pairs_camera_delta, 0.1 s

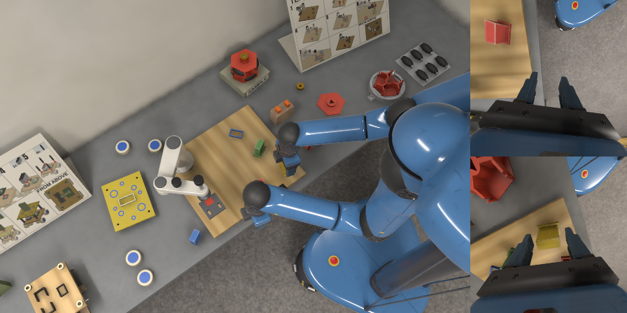R 177 27 1441, 6 40 91, 34 85 -40, 64. L 68 193 1297, 6 41 91, 38 84 -40, 44. Base. Camera 1400, -5 -41 -91

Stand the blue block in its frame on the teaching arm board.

R: position x=+1 y=-11 z=-22 rotation rx=+0.1 ry=+0.0 rz=+0.0 | L: position x=-3 y=+0 z=-7 rotation rx=+0.8 ry=+2.3 rz=+4.9 grip=+6 | base forward=+0 left=+0 turn_left=+0.0
